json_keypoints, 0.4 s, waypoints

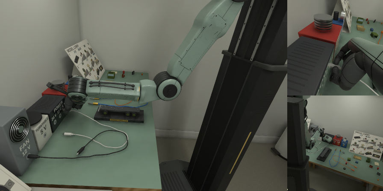R 666 -212 794, 43 -14 -89, -31 -95 0, 0, tips 21 43 128, 25 67 132, 8 54 76, -13 51 67. Base. Camera 524 531 1263, -28 -85 -46, -96 27 9
{"arm": {"points": [615.0, -194.6, 901.0, 669.5, -202.0, 793.8, 663.3, -221.0, 793.8], "thumb": [21.3, 43.1, 128.5], "index": [25.1, 67.5, 132.0], "middle": [8.3, 53.9, 75.9], "ring": [-13.4, 51.5, 67.4]}, "base": [0.0, 0.0, 0.000]}

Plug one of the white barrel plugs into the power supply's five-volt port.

{"arm": {"points": [615.9, -194.1, 901.8, 670.7, -201.0, 794.8, 664.2, -221.0, 794.8], "thumb": [21.0, 40.9, 128.5], "index": [24.3, 69.3, 132.2], "middle": [8.3, 53.8, 76.3], "ring": [-13.4, 51.0, 67.8]}, "base": [-0.2, 0.0, 0.000]}
